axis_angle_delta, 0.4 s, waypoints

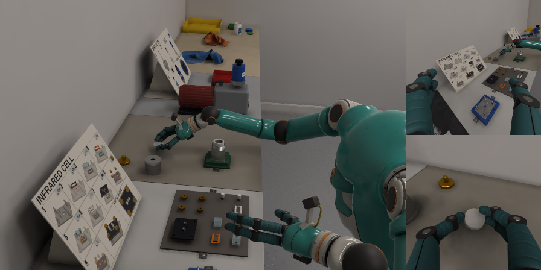R 719 -464 39, 83 -4 -55, 6 -99 15, 29, tips 0 -24 145, 12 18 145, -12 27 147. L 461 369 313, 65 -75 -16, -75 -59 -29, 126, tips 0 75 145, 12 -74 147, -12 -74 147. Base. Camera 604 1105 869, -3 -89 -45, -100 2 3

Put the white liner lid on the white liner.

right position: -4.6 1.4 7.5; gripper: 1.5; thumb: 0.0 0.6 -0.2; index: 0.0 0.0 0.0; middle: 0.0 -1.1 -0.2
left position: 0.0 0.0 0.0
base: 0.0 0.0 0.0
